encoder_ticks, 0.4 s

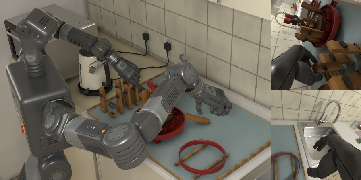R joints 139 68 -121 108 -97 70 -111, 480 -344 317, 11 23 -97, 91 -42 0, 59, tips 15 10 125, 23 84 125, 6 83 126, -10 40 66, -22 39 59. L joints 110 71 -123 124 73 -30 -24, 438 234 125, 48 13 -87, -27 96 0, 15, tips 15 -24 125, 15 -66 126, 6 -43 74, -10 -40 66, -21 -40 59. Torso joints 378. Base. Camera -188 -1380 1186, 31 79 -53, 91 -40 -7
3632,2827,669,3279,949,2847,783,59,15,10,125,23,84,125,6,83,126,-10,40,66,-22,39,59,3299,2856,653,3454,2879,1707,1780,15,15,-24,125,15,-66,126,6,-43,74,-10,-40,66,-21,-40,59,378,0,0,2048

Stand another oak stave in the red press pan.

3632,2827,669,3279,949,2848,783,58,15,10,125,23,84,125,6,83,126,-10,40,66,-21,39,59,3321,2862,665,3460,2916,1683,1762,0,16,-41,121,17,-51,122,6,-43,69,-10,-40,61,-21,-40,56,378,0,0,2048
